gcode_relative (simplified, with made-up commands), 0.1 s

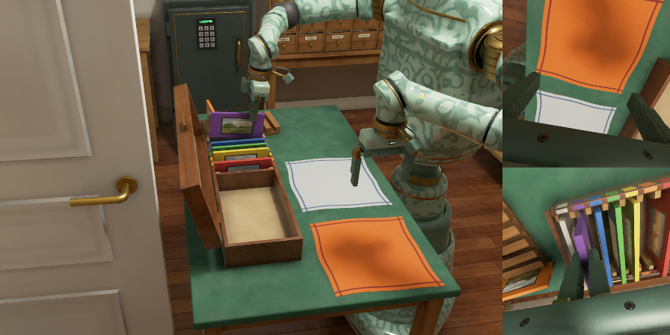R 508 -180 977, 14 -3 -99, 19 98 0, 8. L 368 274 1018, -1 -1 -100, 98 -18 -1, 110. Base. Camera 965 1039 1657, -29 -78 -55, -94 35 0

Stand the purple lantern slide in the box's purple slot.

T1 G91 G1 X-0.4 Y0.0 Z-2.0 A-0.2 B0.6 C0.0 S0.0
